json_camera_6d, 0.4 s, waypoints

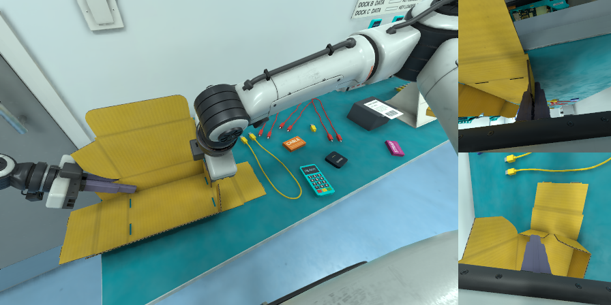R -50 34 494, -15 33 93, 29 91 -28, 0. L -283 100 541, 75 23 62, -35 -66 67, 2. Base. Head -20 46. Camera 487, 0 -69 -72
{"right": {"position": [-0.050, 0.034, 0.494], "rotation": [0.944, -0.230, 0.236, 0.293, 0.915, -0.279], "gripper": 0.000}, "left": {"position": [-0.283, 0.100, 0.541], "rotation": [-0.567, 0.714, 0.411, -0.348, -0.660, 0.666], "gripper": 0.002}, "base": [0.000, 0.000, 0.000], "head": [-0.350, 0.804]}

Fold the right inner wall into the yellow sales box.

{"right": {"position": [0.003, 0.042, 0.481], "rotation": [0.996, -0.019, 0.087, 0.068, 0.787, -0.613], "gripper": 0.038}, "left": {"position": [-0.283, 0.104, 0.546], "rotation": [-0.565, 0.719, 0.406, -0.348, -0.653, 0.672], "gripper": 0.000}, "base": [0.000, 0.000, 0.000], "head": [-0.349, 0.804]}
